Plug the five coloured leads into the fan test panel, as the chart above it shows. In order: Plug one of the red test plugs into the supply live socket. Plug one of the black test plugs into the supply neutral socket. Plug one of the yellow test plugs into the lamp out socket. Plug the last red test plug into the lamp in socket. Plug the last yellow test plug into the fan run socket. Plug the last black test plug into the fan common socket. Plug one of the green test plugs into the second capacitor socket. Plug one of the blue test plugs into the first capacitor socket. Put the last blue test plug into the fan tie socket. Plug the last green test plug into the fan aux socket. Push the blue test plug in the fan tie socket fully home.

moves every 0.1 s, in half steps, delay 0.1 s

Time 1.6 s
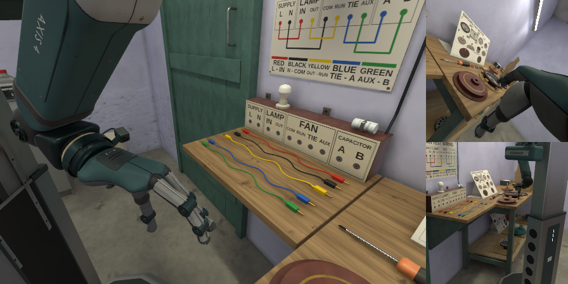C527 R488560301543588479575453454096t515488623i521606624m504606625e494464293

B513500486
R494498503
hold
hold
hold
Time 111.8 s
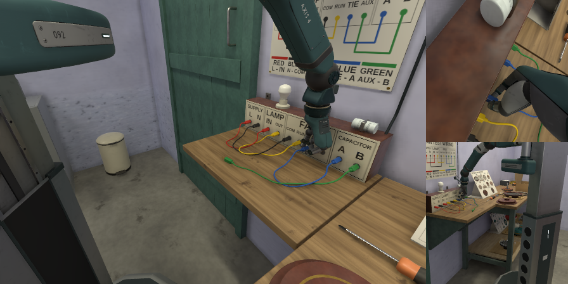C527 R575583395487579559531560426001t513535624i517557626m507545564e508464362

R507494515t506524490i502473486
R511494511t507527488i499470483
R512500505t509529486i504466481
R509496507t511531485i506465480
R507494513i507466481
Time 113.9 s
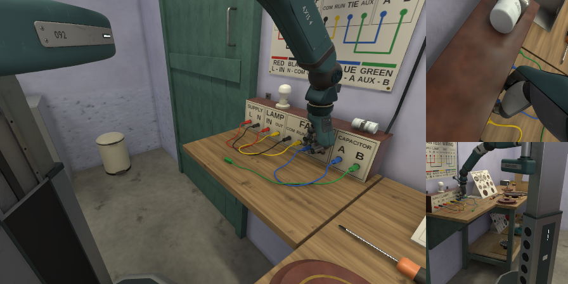C527 R577582396487579559531560426008t511531623i515564626m507545563e509465362

R461478485501476488500
R449486492501470486500m500500503
R446490499501466484500m500500502
R446494501499466484500m500500502
R444496503499466484500
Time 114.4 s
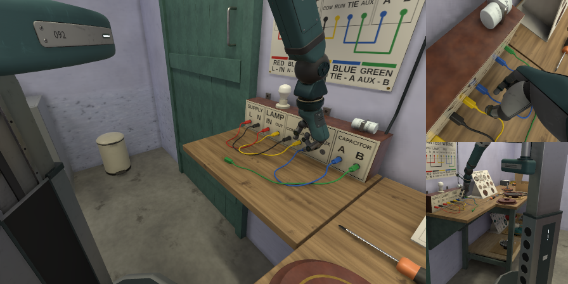C527 R567576393484580557552556435017t514524624i515570626m506544571e507448361

R444496503497466484500m500500502
R442498503497466484500m500500502
R442498503497466484500
R442498503497466484500
R442500505497466484500
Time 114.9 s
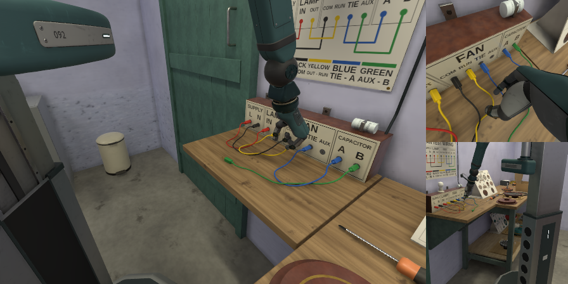C527 R552576393480584549577545455017t514524624i515569626m506543574e504439363

R440500505496466482500
R440500505496468482500
R442500505494468482500
R444500505494468482500
R444502505494468482500
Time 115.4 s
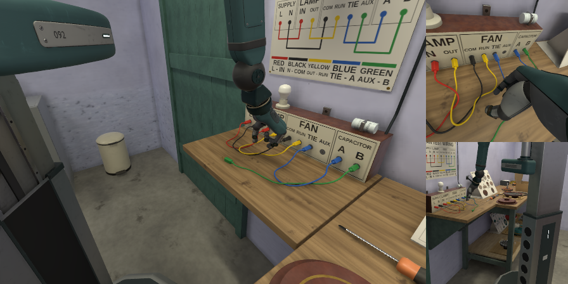C527 R537576393480590539593530480017t514524624i515569626m506543574e501435366

R444502505494468482500
R444504505492468483500
R446504505492468481500
R446506505494468480500
R448508504494470482500
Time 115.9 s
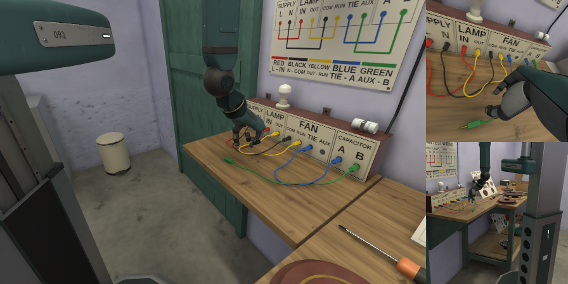C527 R523576393486595528599512508017t514524624i515569626m506543574e499436371

R454512504494474482500
R468520503495480488500
R480524504497488492500
R490516503
hold
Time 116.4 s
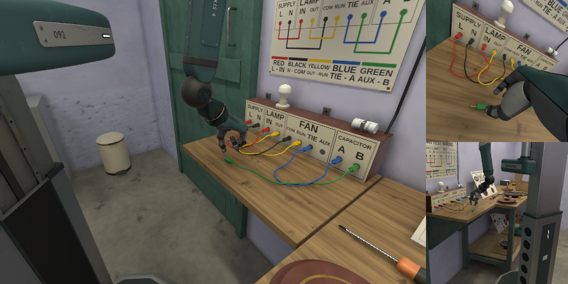C527 R514580394494598521596500528017t514524624i515569626m506543574e498442376

hold
R500500500
R500504500
R500516502496496500500
R500528502494492499500
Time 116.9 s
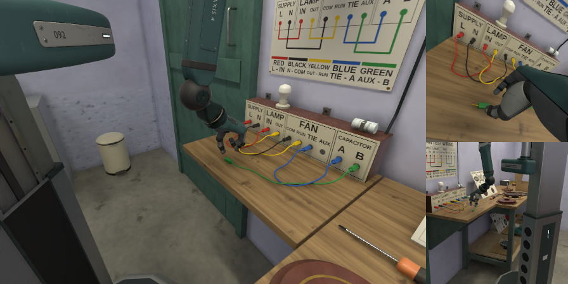C527 R513581394494597522596500528017t514524624i515569626m506543574e498443376

R500534502494492499500
R500532500496494498500
R500528500
R500524498
R500514500
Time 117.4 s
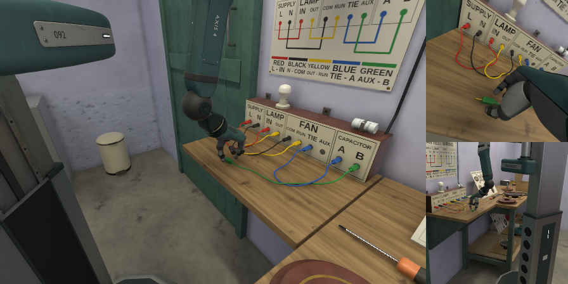C527 R513589394494598517594500533017t514524624i515569626m506543574e499451378

hold
R500500500t501500500
hold
Rt501505500i500494500
hold
Ri500494500
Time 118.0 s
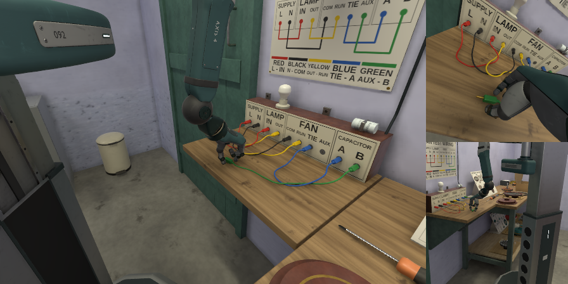C527 R513591394494598517594500533014t515526624i515567626m506543574e499452378

Rt500504500i501493500
Rt499504500i500494500
Ri500493499
Rt500504500i501493499
Rt501502500i501496499
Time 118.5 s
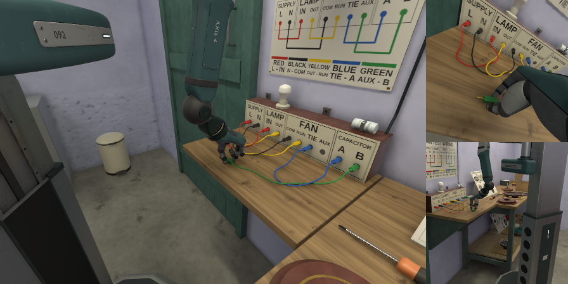C527 R513591394494598517594500533005t515532624i516559626m506543574e499452378

Rt501508498i501491497m500500498
Rt501514495i502485494m500500497
Rt502517494i503484494m500500497
Rt501517494i503484494m500500497
R500496500m500500497
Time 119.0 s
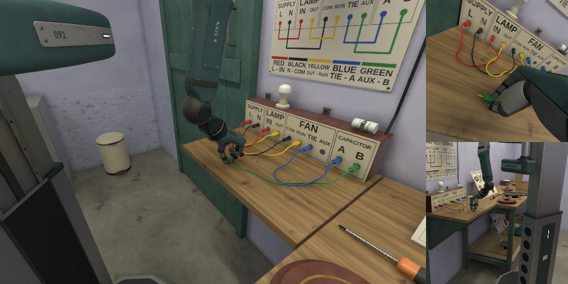C527 R513591394494598517594500533001t516534624i516557625m506543571e499452378

R502482500i502483494m500500497
R504466498500504502500i502483493m500500497
R514456495503510508500
R526456494503518512500m500500497
R535464491505524516500
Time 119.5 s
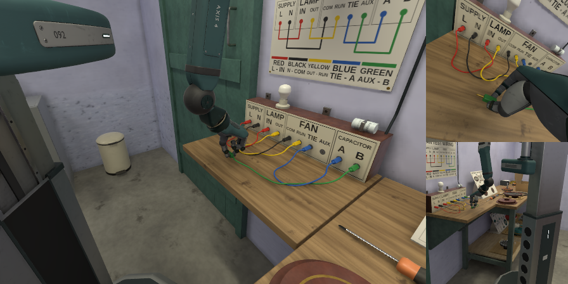C527 R515584393492598519596503528001t516534624i516556625m506544567e499446376

R541472488506530518500
R545478486506532520500m500501497
R547482486506530518500
R549486486506530518500
R551488486506532518500
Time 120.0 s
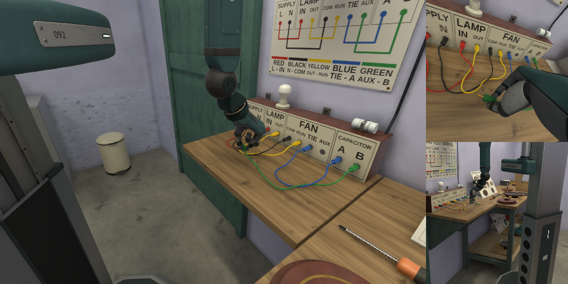C527 R526577391482594528598518502002t516534624i516556625m507545563e500436369

R551492484504532518500
R551494482504532518500
R553496481503532516500
R555498483503532516500
R555500481503532516500
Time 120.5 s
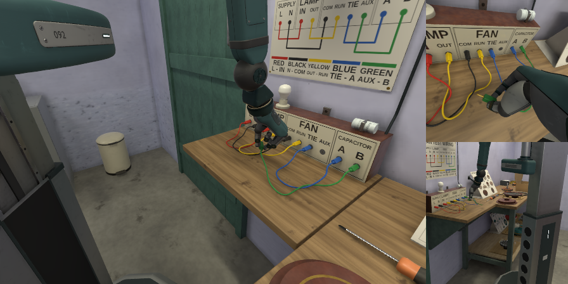C527 R539576388477590538591534475002t516534624i516556625m507545563e502434363

R553500481503532516500
R553502481503532516500
R555502483503532516500
R553504483501532516500
R551506482501532516500
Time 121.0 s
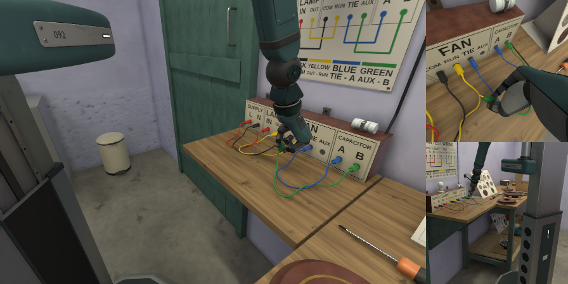C527 R553576384476585547574547452002t516534624i516556625m507545563e505438359

R551506484501532516500
R551510484501534514500
R549512488501532514500
R547514490499530514500
R544516496499526512500
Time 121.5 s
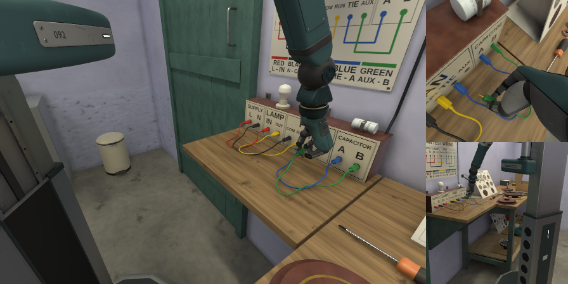C527 R566578381480581555549557434002t516534624i516556625m507545563e509447355

R539520505499520508500
R531520511499512506500
R523516514498508504500
R513510509
R504504504500502500500
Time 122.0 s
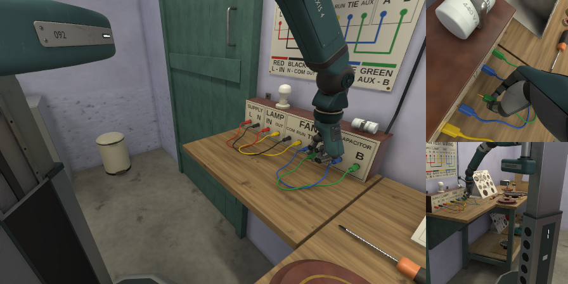C527 R575583383482580557534559427002t516534624i516556625m507545563e511461355

hold
hold
R506498501500504500500
R510498503500506502500
R512500503498508504500
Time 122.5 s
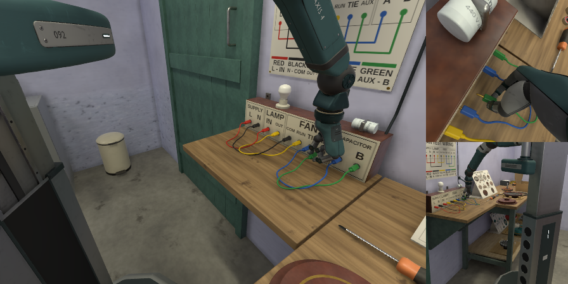C527 R576583383483580557533560427002t516534624i516556625m507545563e511462355

R510500503498506504500
R510500505
R511500507
R511500507
R508500505
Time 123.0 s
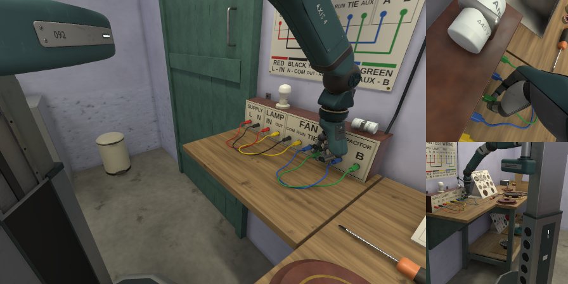C527 R579583385483580558529560425002t516534624i516556625m507545563e510467356

hold
hold
hold
R504498506t502525490i505475488
R509498509t503533484i507468482
R513500509i507467482
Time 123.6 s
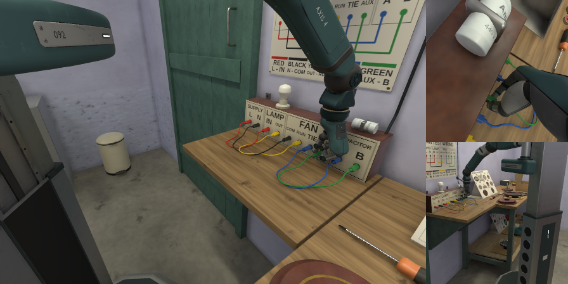C527 R580583386482580558529560425001t516534624i516556625m507545563e510469356

R515502509t503533484i507466481
R511498513
R509492515
R511496511
R512500505t507530485
